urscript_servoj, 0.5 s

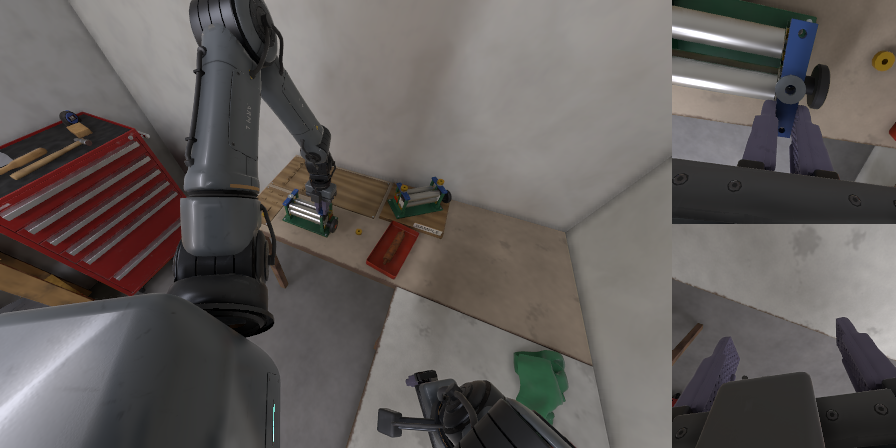R joints 135 0 -119 122 -43 25 -149, 319 24 243, 0 0 -100, 0 -100 0, 94. L joints -9 130 -58 114 -17 18 -17, 201 627 132, 0 0 -100, 84 -54 0, 17. Torso joints 643. Base. Head 82 52. Camera 171 74 753, 9 61 -79, 99 -14 0
servoj([2.3560, -0.0067, -2.0787, 2.1240, -0.7457, 0.4317, -2.6052]) # right
rq_move(0) # right
servoj([-0.1537, 2.2770, -1.0088, 1.9853, -0.2881, 0.3073, -0.2950]) # left
rq_move(209) # left
set_torso([0.643])
set_base([0.000, 0.000, 0.0000])
set_head([1.4257, 0.9115])

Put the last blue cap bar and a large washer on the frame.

servoj([-0.1666, 2.2504, -1.0005, 1.9752, -0.2901, 0.2882, -0.2973]) # left
rq_move(255) # left
set_base([0.000, 0.000, -0.0003])
set_head([1.4235, 0.9116])
